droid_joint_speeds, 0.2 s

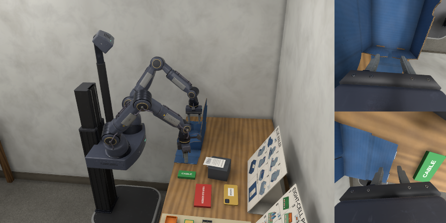R joints -8 42 2 98 -30 47 13, 483 -140 37, 1 -1 -100, 32 -95 1, 40. L joints -1 34 -4 94 -23 52 -78, 497 244 80, 2 0 -100, -100 0 -2, 60. Torso joints 477. Base. Camera 711 -1630 1127, -19 87 -45, 98 18 -6

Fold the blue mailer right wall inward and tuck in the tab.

[-0.09, 0.06, -0.38, -0.09, 0.21, -0.08, 0.97, 1.00, 0.00, 0.00, 0.00, 0.00, 0.00, 0.00, 0.00, 0.44, 0.000, 0.000, 0.000, 0.00]
